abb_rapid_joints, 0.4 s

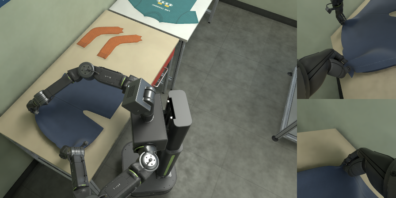R joints 100 29 -119 62 -104 49 -111, 717 -240 868, 4 8 -100, 93 -38 1, 0, tips 14 42 101, 20 50 106, 4 46 106, -11 40 103, -24 41 92. L joints 105 40 -111 120 63 -50 58, 484 57 881, 0 0 -100, -83 56 1, 0, tips 16 -41 101, 17 -52 106, 3 -43 104, -10 -41 103, -23 -43 92. Torso joints 620. Base. Camera 152 496 2158, -10 -51 -86, -99 12 5
T_ROB_R: MoveAbsJ [100.3,29.0,-119.0,62.0,-104.2,49.3,-111.3], vmax, fine, tool0;
T_ROB_R: g_MoveTo 0.0;
T_ROB_R: Set_thumb [13.9,42.1,100.6];
T_ROB_R: Set_index [20.3,50.0,106.2];
T_ROB_R: Set_middle [4.1,46.0,106.0];
T_ROB_R: Set_ring [-10.8,40.2,102.7];
T_ROB_R: Set_little [-23.7,41.5,91.9];
T_ROB_L: MoveAbsJ [105.1,40.5,-111.4,119.9,62.6,-50.3,57.9], vmax, fine, tool0;
T_ROB_L: g_MoveTo 0.0;
T_ROB_L: Set_thumb [16.2,-40.9,100.7];
T_ROB_L: Set_index [17.0,-52.5,106.5];
T_ROB_L: Set_middle [3.3,-42.6,103.8];
T_ROB_L: Set_ring [-10.4,-41.5,102.6];
T_ROB_L: Set_little [-22.9,-43.0,92.0];
Set_torso [620.2];
Set_base [0.0,0.0,0.0];

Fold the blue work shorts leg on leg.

T_ROB_R: MoveAbsJ [100.5,29.3,-119.0,62.4,-104.3,49.1,-111.1], vmax, fine, tool0;
T_ROB_R: Set_thumb [16.7,62.2,88.3];
T_ROB_R: Set_index [16.6,29.2,97.0];
T_ROB_R: Set_middle [4.1,36.1,100.1];
T_ROB_R: Set_ring [-10.7,40.5,102.5];
T_ROB_R: Set_little [-23.6,41.9,91.9];
T_ROB_L: MoveAbsJ [106.1,40.3,-111.1,120.2,63.7,-50.8,57.8], vmax, fine, tool0;
T_ROB_L: Set_thumb [17.1,-61.4,88.3];
T_ROB_L: Set_index [16.1,-28.5,96.5];
T_ROB_L: Set_middle [4.0,-36.7,100.7];
T_ROB_L: Set_ring [-10.4,-41.4,102.5];
T_ROB_L: Set_little [-23.5,-42.5,92.0];
